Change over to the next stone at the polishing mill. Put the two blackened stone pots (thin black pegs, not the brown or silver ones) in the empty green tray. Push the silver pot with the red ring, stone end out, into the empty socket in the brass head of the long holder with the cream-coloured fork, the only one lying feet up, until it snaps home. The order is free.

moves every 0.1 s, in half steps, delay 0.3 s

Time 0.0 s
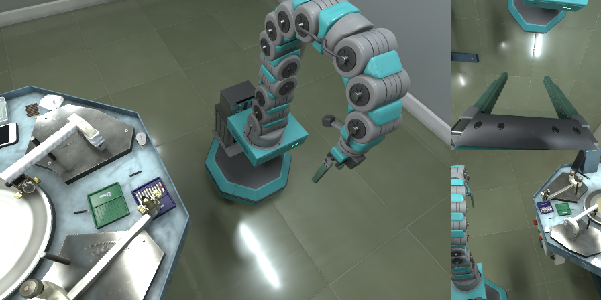C558 R578662329500600500588500548080e553577382

hold
R498494501
R498480501e500482500
R500464500e500464500
R500460500e500456500
R500468500e500466500
R498482501e500482500
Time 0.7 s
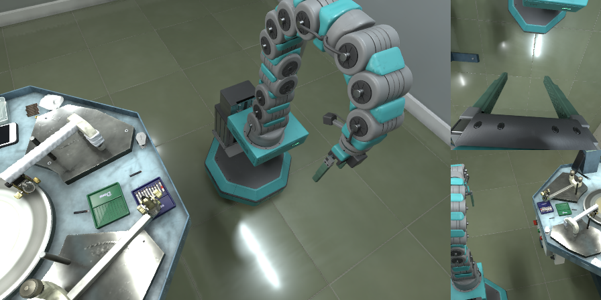C558 R578658329500600500588500548080e553574382

R498494501
hold
hold
hold
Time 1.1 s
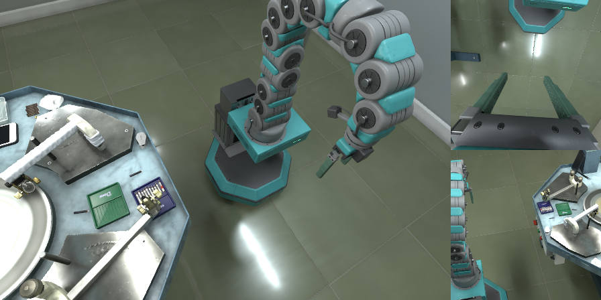C558 R578653329500600500588500548080e553569382

R501480502500500500460
R501458504500500500460
R495432504499502498460
R480420503499506498460
R445440501500520500460
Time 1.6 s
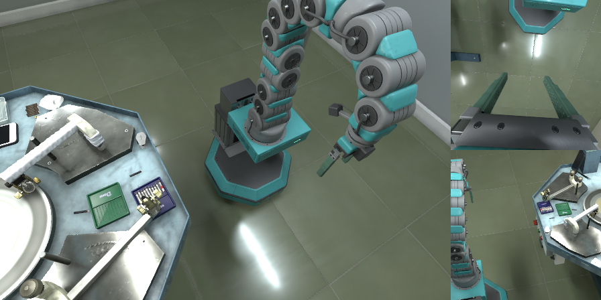C558 R578649329500600500588500548077e553568383

R413466496498532501467
R397486491498538501500
R392496491498538501500
R390500492498536501500
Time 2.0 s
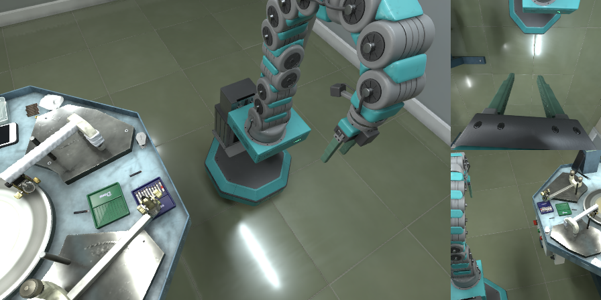C558 R570637330501600499592500539045e550565386

R390500492498534501500
R392500491498534501500
R392500491499536503500
R392500491499536503500
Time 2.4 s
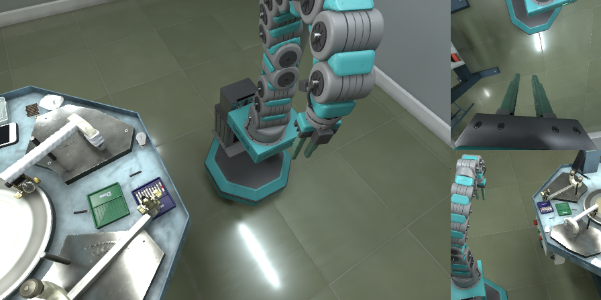C558 R544636328501600497600499509026e536565390

R392500491496534501500
R390500492496534501500
R390500492499536503500
R392502491499536503500
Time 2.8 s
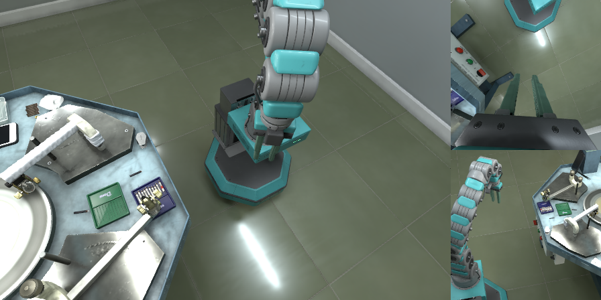C558 R521636326500600495599499483026e526567389

R392504491500536504500
R392502491498536505500
R392502491498536505500
R390502492499536503500
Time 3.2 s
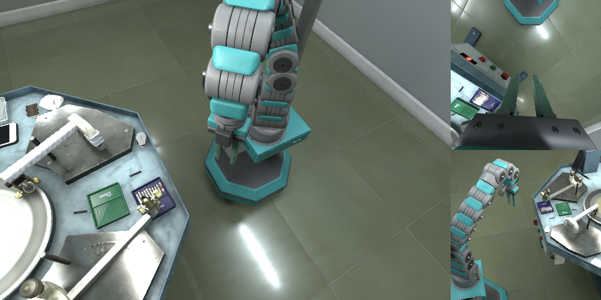C558 R498636325498600494591499457026e517568386

R390504492499536503500
R392504491498536505500
R392504491498536505500
R394502490498536505500
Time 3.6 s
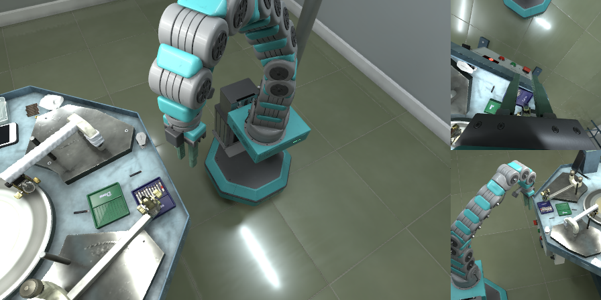C558 R474636323496600494576499435026e508571379

R398504491500534504500
R414502493499528503500
R436502494499520503500
R463502497500512504500
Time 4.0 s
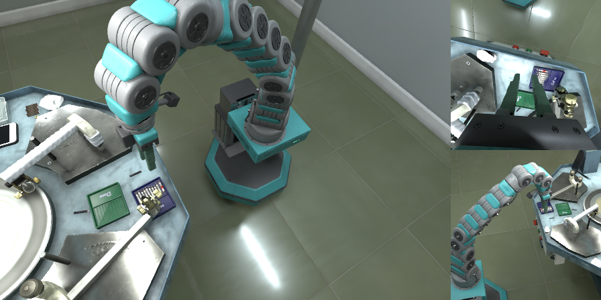C558 R451637322492600494556500417026e498577367

R485500499
R497498499501502502500
hold
hold
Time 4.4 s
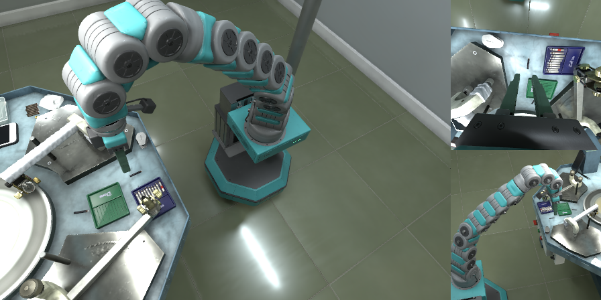C558 R442637321491599495548500412026e494581361

R501498502
R501500502500500500489
R507512502498500501500
R511526502499498503500
R516536503497498503500
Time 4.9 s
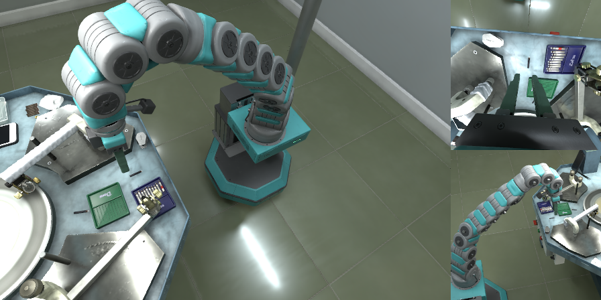C558 R442637321490599495547500412026e494581361

R516542503497498503500
R513538500497498503500
R508528499
R503512501
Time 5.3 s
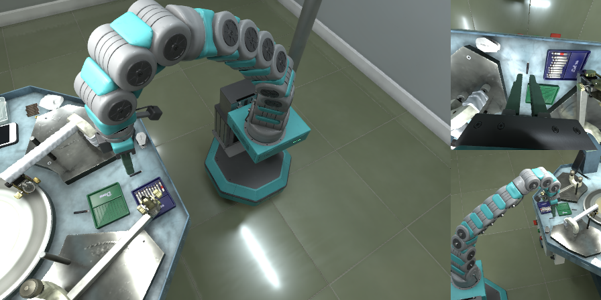C558 R444645321489599494548500412015e495580369

R503504501
hold
hold
hold
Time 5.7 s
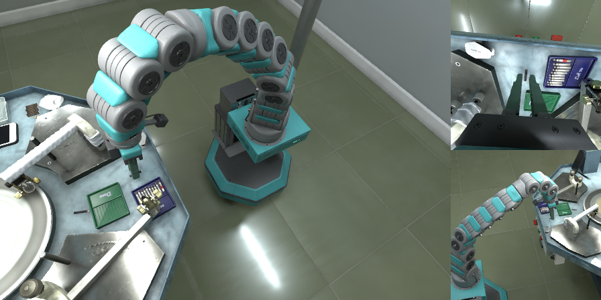C558 R445649321488599493549500413015e494581371

hold
R503498501
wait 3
R501500502
R501504502
R503506501
R502508499
R500508500
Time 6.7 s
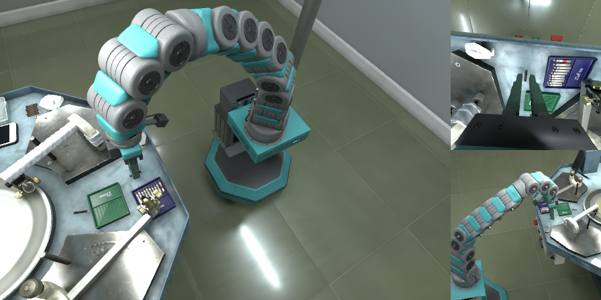C558 R445650321488599493549500413015e494581371

R500508500
hold
R500498500
hold
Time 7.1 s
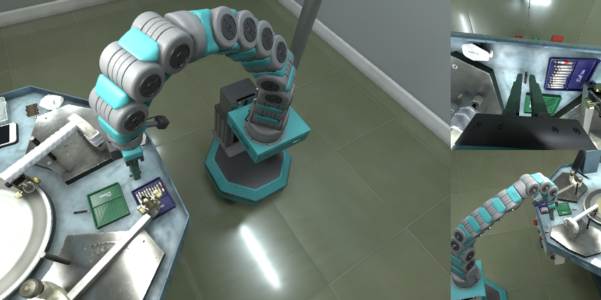C558 R446651321488599493549500413014e494581372

hold
hold
hold
hold
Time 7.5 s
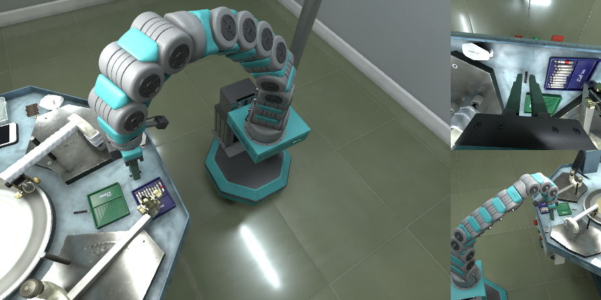C558 R445651321488599493549500413015e494581372

hold
R502498499500500500485
hold
hold
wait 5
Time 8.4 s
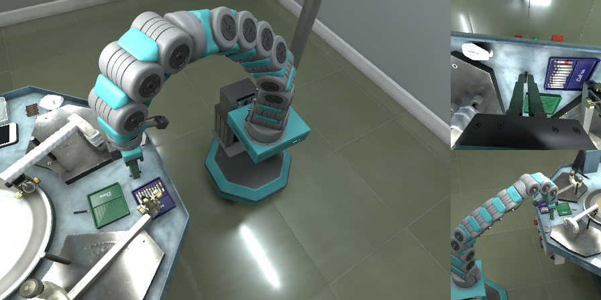C558 R445651321488599493549500413005e494581371

R503496501
R503484501
R502474499
R502478499
R503488501
hold
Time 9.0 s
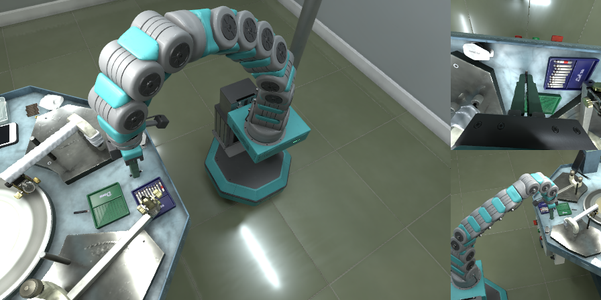C558 R445649321488599493549499413004e495580371

hold
hold
R497498486501490502500
R491498471499478503500
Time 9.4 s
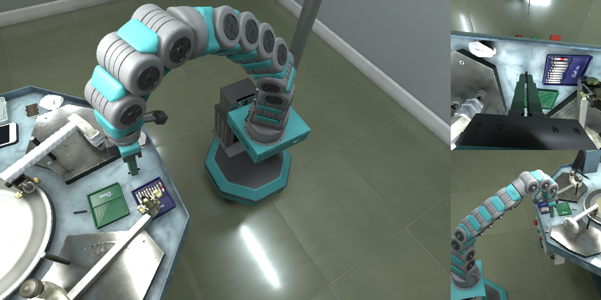C558 R446647321488599493549500413004e495580370

R487498454497464503500
R483496442495452504500
R480500435495446504500
R479498433495446504500
R484500444496452506500
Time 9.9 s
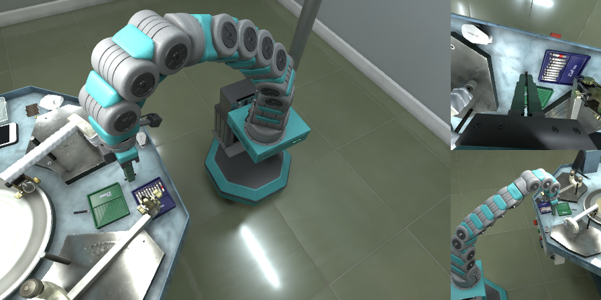C558 R443646314489599489566500425004e493583362

R488502457496462506500e484520463
R495510474496478501500e484510487
R498514488498492501510e490502502
R499508498498498501509
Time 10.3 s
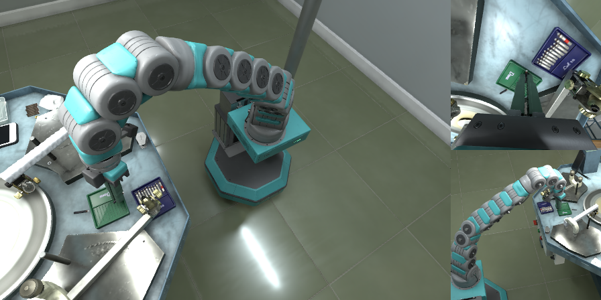C558 R439647301491598483589500454004e490590350

hold
hold
hold
hold
